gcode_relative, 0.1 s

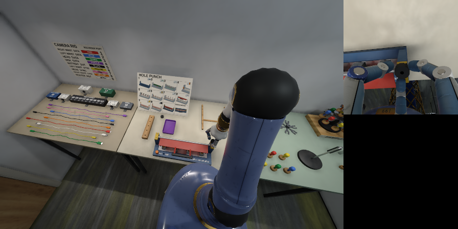R 378 -20 122, -1 3 -100, -59 -81 -2, 29, tips 0 -22 146, 20 12 146, -19 11 146. Base. Camera 14 164 790, 61 11 -79, 18 -98 0

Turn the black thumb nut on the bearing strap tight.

G91 G1 X0.3 Y0.0 Z0.3 A0.0 B0.0 C12.1 S28.8
M100 (thumb) 0.0 -1.1 0.1
